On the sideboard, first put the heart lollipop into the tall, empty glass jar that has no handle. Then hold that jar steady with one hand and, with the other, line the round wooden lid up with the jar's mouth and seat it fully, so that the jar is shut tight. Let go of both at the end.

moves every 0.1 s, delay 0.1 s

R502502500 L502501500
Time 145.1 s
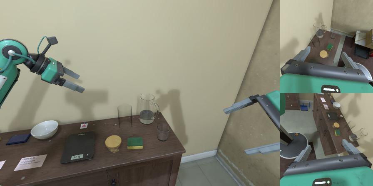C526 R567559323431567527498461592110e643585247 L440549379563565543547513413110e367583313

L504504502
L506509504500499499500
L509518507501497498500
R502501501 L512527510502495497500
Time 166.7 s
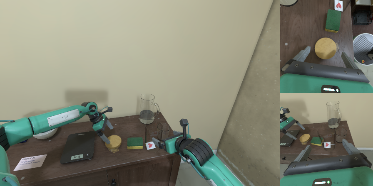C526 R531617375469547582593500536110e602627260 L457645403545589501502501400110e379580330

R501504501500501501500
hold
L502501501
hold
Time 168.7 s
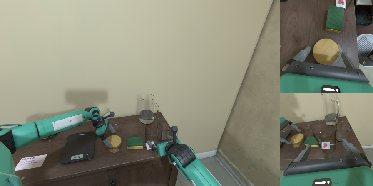C526 R526638390473547584595500530110e588631263 L463655403546589500501500400110e383586332

R492522528500501500500 L504510500
R494516523 L503506500
R497510516 L502503500
R498507509
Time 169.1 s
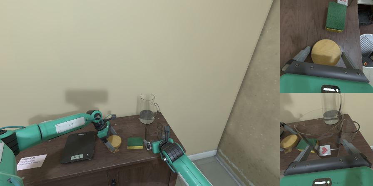C526 R523644399474547584596500529110e580628270 L464658403546589500502500400110e384588332

R500504504
hold
R502501501
R502501501500500500460 L502501500500500501460
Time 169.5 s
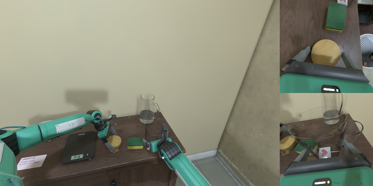C526 R523645401474547585596500529110e579627270 L463658403546589501502500400110e383588332

R502501500500500500460 L502501500500500501460
R501501500500500500460 L502501500500500500460
R502502500500500500490 L501501501500500500490
R501502500500500500490 L501501501500500500490
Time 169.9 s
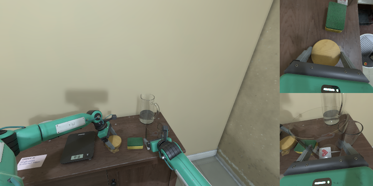C526 R523645401474547585596500529099e579627270 L464658403546589501502500400097e384588333

R501502500500500500490 L502501500500500500490
hold
hold
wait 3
L501496500
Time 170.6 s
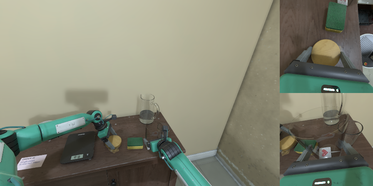C526 R523645401474547585596500529099e579628270 L464658403546589501502500400097e383588332

L503490500
L508480501500501500500
L514473501500503500500
L523467502500505500500
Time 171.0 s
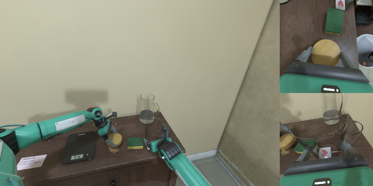C526 R523645401474547585596500529099e579628270 L466650403546589500500500400097e384586333

L531463502500506500500
L537461502500507500500
L540462503500507500500
L542463503500507501500
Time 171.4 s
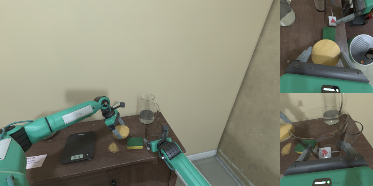C526 R523645401474547585596500529099e579627270 L483631404546589495489500401097e393589340

L542463503499507501500
L542464502500508500500
L543468499500508499500
L545474495500507500500
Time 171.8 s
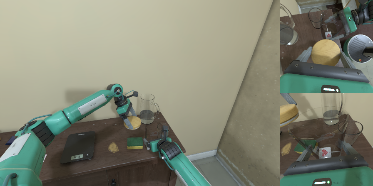C526 R523645401474547585596500529099e579628270 L498617404545589490479500402097e408590350

L547481491500507500500
L547491488500507500500
L544500487500507500500
L535506490500505500500
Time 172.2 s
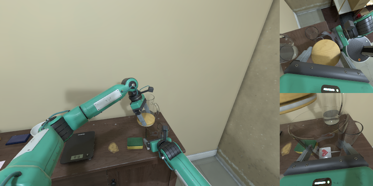C526 R522645401474547585596500529099e578628270 L519612398543589485468500405097e423590356

L525509493500504500500
L515509497
L508507499
L503505501
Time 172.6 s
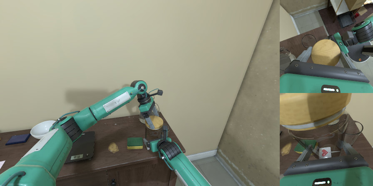C526 R522645401474547585596500529099e578628270 L524615397543589484465500406097e429592357

hold
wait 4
L501502500
L501503500
L501504500
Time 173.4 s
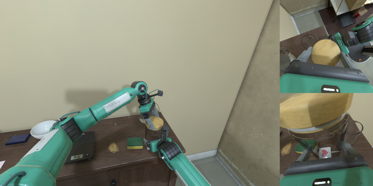C526 R522645401474547585596500529099e579628270 L524616397543589484465500406097e428592357

L502506501
L502508501
L502510500
L501511500
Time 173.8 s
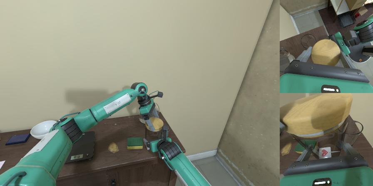C526 R522645401474547585596500529099e579628270 L524618397543589484465500406097e428593357

L501511501
L501511501
L501513501
R502502501 L501514501
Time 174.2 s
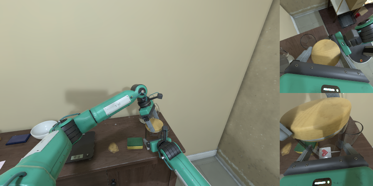C526 R522645401474547585596500529099e578628271 L525619397544589484465500406097e428594357

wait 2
L501512501
L501510501
L501508501
L501506501
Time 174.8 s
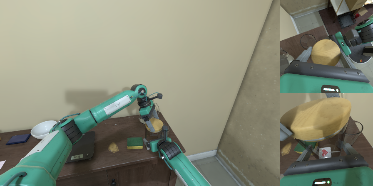C526 R522645401474547585596500529099e578627271 L525619397544588484465500406097e428594357

L501504500
R502502501500500500511 L501503500500500501513
L501502500
hold
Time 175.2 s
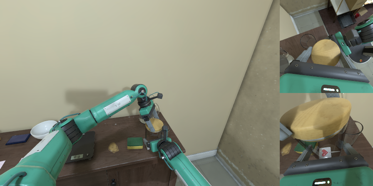C526 R523645401474547585596500529110e579628270 L524620397543589484465500406110e428594356

R500500500
R501500499 L501500500
R502498495 L500496501
R505495491 L498491502
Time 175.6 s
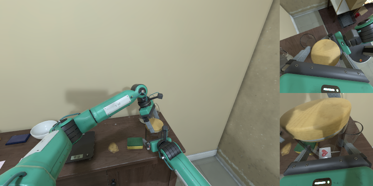C526 R523645400474547585596500529110e579628270 L524619397543589484465500406110e428593356

R507490483 L493485504
R509486476e514505490 L487479505
R511481470 L479476507
R513477466 L474475510
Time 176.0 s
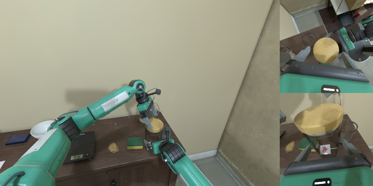C526 R526638390474547585596499529110e587631264 L518610399543589484465500406110e425589357

R512479468 L472478511
R510483473 L475483509
R508488481 L482489507
R506493488 L489494505
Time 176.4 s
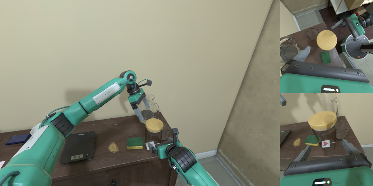C526 R529630379474547585596499529110e594634257 L508602403543589484465500406110e419585357

R504498494 L496498503
hold
hold
hold
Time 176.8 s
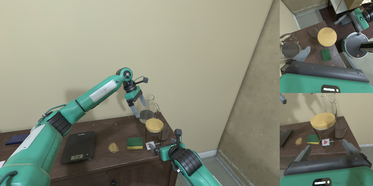C526 R530629376474547585596500529110e595634256 L506601404543589484465500406110e419584356

hold
hold
hold
hold
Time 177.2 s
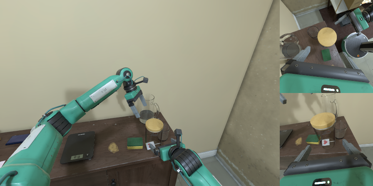C526 R530629376474547585596500529110e595634256 L506601404543589484465500406110e419584356

hold
hold
hold
hold
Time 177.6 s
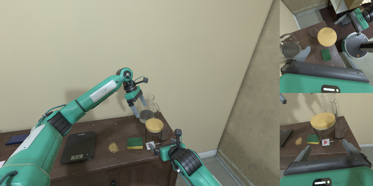C526 R530629376474547585596500529110e595634256 L506601404543589484465500406110e419584356

done
